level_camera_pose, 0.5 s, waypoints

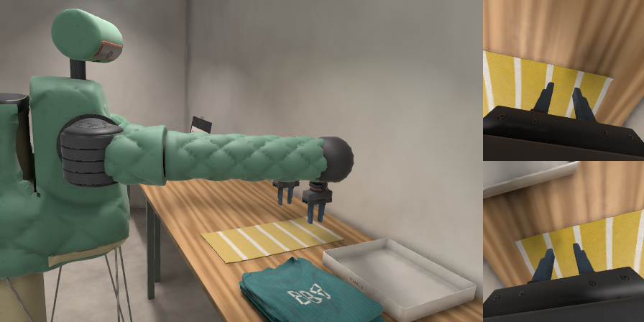R 315 537 1337, 1 100 1, -90 1 -44, 37. L 218 536 1532, 1 100 1, 90 -1 44, 37. Base. Camera 644, 1 23 97, 100 -5 0
R579634584501600501410501456037 L554634633501600501590499544037 B500500500

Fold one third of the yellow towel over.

R607648598490599495411489457037 L582648647490599495589511544037
